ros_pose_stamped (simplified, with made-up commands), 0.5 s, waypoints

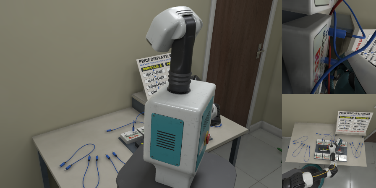R 240 -756 45, -28 -82 -49, 92 -37 10, 0, tips 14 37 106, 18 57 109, 7 45 63, -10 43 56, -22 42 51. Base. Camera -216 695 899, 38 -82 -42, -90 -43 2
pose: {position: {x: 0.2398, y: -0.7557, z: 0.0449}, orientation: {x: 0.730, y: 0.463, z: -0.393, w: 0.315}}
gripper: {position: 0.0000}
thumb: {thumb_x: 0.0140, thumb_y: 0.0368, thumb_z: 0.1061}
index: {index_x: 0.0183, index_y: 0.0569, index_z: 0.1091}
middle: {middle_x: 0.0067, middle_y: 0.0451, middle_z: 0.0629}
ring: {ring_x: -0.0099, ring_y: 0.0426, ring_z: 0.0558}
little: {little_x: -0.0222, little_y: 0.0419, little_z: 0.0508}
base: {forward: 0.0000, left: 0.0000, turn_left: 0.000}

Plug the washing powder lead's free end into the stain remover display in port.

pose: {position: {x: 0.2391, y: -0.7574, z: 0.0444}, orientation: {x: 0.730, y: 0.465, z: -0.393, w: 0.311}}
gripper: {position: 0.0007}
thumb: {thumb_x: 0.0215, thumb_y: 0.0618, thumb_z: 0.0873}
index: {index_x: 0.0247, index_y: 0.0312, index_z: 0.0883}
middle: {middle_x: 0.0067, middle_y: 0.0452, middle_z: 0.0641}
ring: {ring_x: -0.0100, ring_y: 0.0428, ring_z: 0.0557}
little: {little_x: -0.0220, little_y: 0.0419, little_z: 0.0507}
base: {forward: 0.0001, left: 0.0001, turn_left: 0.001}
